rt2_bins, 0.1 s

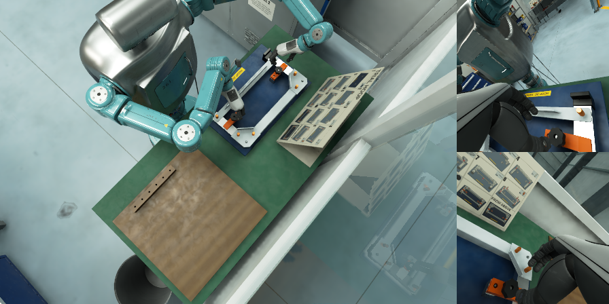R 407 51 151, 0 0 -100, 90 -44 0, 43, tips 15 18 124, 21 76 125, 5 76 125. L 449 355 152, 0 0 -100, 81 59 0, 43, tips 16 -18 124, 21 -76 125, 4 -76 125. Base. Camera 618 -323 1201, -12 19 -97, 83 56 0

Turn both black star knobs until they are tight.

1 128 128 128 128 128 128 141 128 128 128 128 128 128 128 128 128 128 128 128 128 128 128 142 128 128 128 128 128 128 128 128 128 128 128 128
